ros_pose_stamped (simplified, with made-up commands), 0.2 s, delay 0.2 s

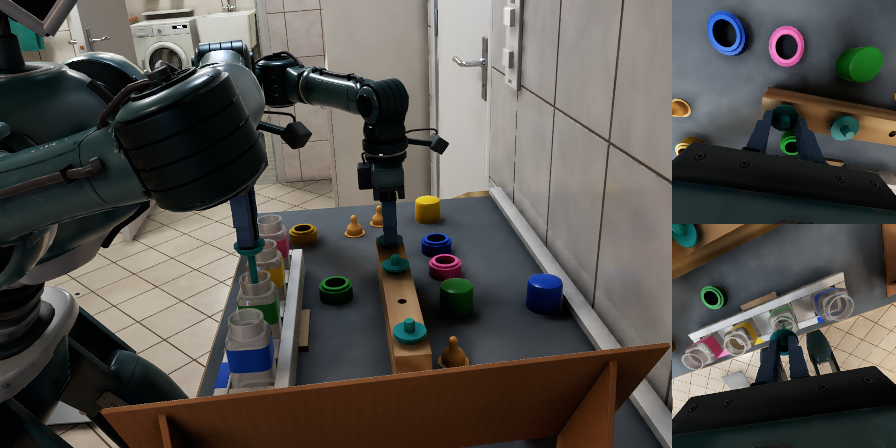R 300 -47 198, 0 -1 -100, -13 -99 1, 13. L 495 137 107, 1 0 -100, -4 -100 0, 32. Base. Camera 434 -766 509, -3 92 -39, 100 -1 -8
right_pose: {position: {x: 0.2997, y: -0.0467, z: 0.1980}, orientation: {x: 0.998, y: -0.068, z: -0.002, w: 0.003}}
right_gripper: {position: 0.0129}
left_pose: {position: {x: 0.4945, y: 0.1371, z: 0.1066}, orientation: {x: 1.000, y: -0.019, z: 0.003, w: 0.002}}
left_gripper: {position: 0.0323}
base: {forward: 0.0000, left: 0.0000, turn_left: 0.000}

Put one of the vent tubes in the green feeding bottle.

right_pose: {position: {x: 0.2998, y: -0.0469, z: 0.1537}, orientation: {x: 0.998, y: -0.068, z: -0.001, w: 0.002}}
right_gripper: {position: 0.0113}
left_pose: {position: {x: 0.4944, y: 0.1370, z: 0.1047}, orientation: {x: 1.000, y: -0.018, z: 0.004, w: 0.002}}
base: {forward: 0.0001, left: 0.0001, turn_left: 0.000}
